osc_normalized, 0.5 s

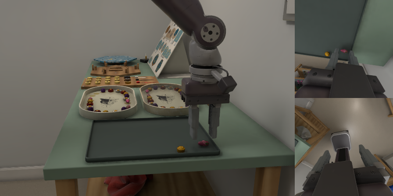R 334 -106 234, 0 0 -100, 0 -100 0, 94. L 540 417 39, 1 1 -100, 84 54 1, 33. Base. Camera 708 -193 304, -43 86 -28, 89 45 -1

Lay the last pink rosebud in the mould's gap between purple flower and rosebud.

[0.000, 0.000, 0.000, 0.000, 0.000, 0.000, -1.00, 0.002, 0.001, -0.058, -0.001, 0.001, 0.014, 0.29, 0.000, 0.000, 0.000]
